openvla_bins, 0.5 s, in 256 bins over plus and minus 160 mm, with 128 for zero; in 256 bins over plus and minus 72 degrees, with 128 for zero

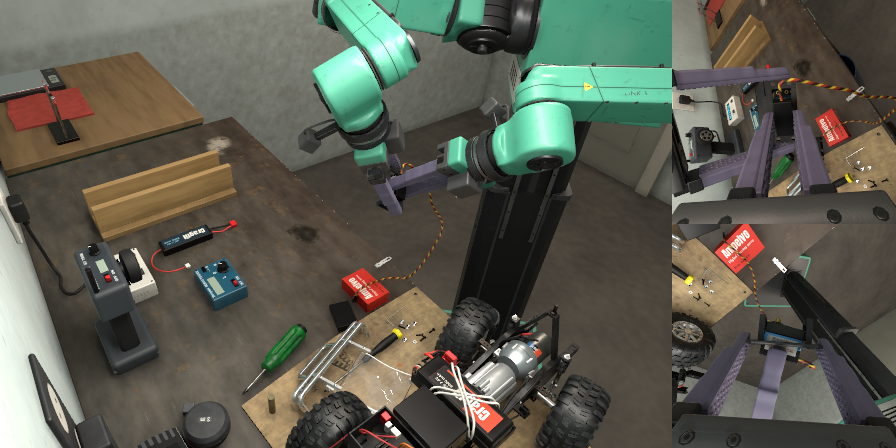R 91 -60 790, 35 46 82, 4 -88 48, 73. L 103 -57 779, -64 20 75, 76 34 56, 19. Camera 699, 2 -77 -64

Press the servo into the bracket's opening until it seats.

128 128 128 128 128 128 201 127 129 129 128 129 128 0
